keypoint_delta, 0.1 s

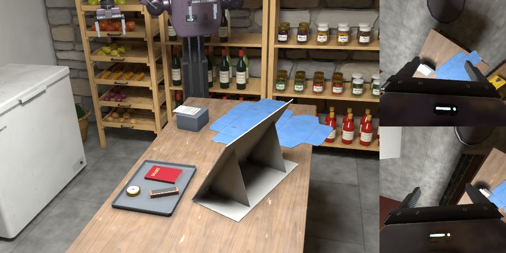R -404 447 1953, 0 100 0, 99 0 15, 110. L 42 416 2043, 0 100 0, 99 0 15, 110. Base. Camera 1694, -3 45 89, 100 6 0

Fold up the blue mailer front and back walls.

R502499500 L502500501 B514558455
